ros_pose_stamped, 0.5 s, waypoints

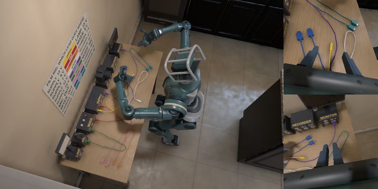R 442 -331 981, 61 0 -79, -1 -100 0, 12. L 465 -82 861, -17 -69 -71, -97 25 0, 65. Base. Camera 138 848 2429, 10 -44 -89, -97 -25 2
right_pose: {position: {x: 0.4422, y: -0.3309, z: 0.9813}, orientation: {x: -0.947, y: 0.005, z: -0.322, w: 0.000}}
right_gripper: {position: 0.0125}
left_pose: {position: {x: 0.4652, y: -0.0820, z: 0.8605}, orientation: {x: 0.566, y: -0.730, z: 0.236, w: 0.302}}
left_gripper: {position: 0.0654}
base: {forward: 0.0000, left: 0.0000, turn_left: 0.000}

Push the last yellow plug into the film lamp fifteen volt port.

right_pose: {position: {x: 0.4422, y: -0.3309, z: 0.9812}, orientation: {x: -0.947, y: 0.005, z: -0.322, w: 0.000}}
left_pose: {position: {x: 0.4537, y: -0.1134, z: 0.8127}, orientation: {x: 0.585, y: -0.715, z: 0.243, w: 0.296}}
left_gripper: {position: 0.0254}
base: {forward: 0.0002, left: 0.0000, turn_left: 0.000}
